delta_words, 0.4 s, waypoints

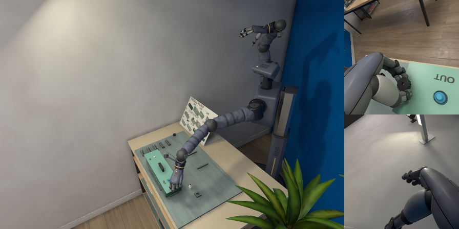R 490 393 1514, -62 73 29, -78 -60 -16, 96, tips 15 -12 123, 21 106 124, 4 106 125, -13 107 122, -28 104 102. L -97 1112 883, -11 99 4, 34 0 94, 22, tips 18 -25 124, 24 -62 126, 6 -62 125, -10 -40 63, -21 -39 57. Base. Camera 1219, -5 53 84, 100 10 0

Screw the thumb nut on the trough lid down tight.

R right 0 L left 2 tipnear 4 cw 29 tipright 6 close 16t497480494i498511496m500508497r500500496l500500497 B500500500
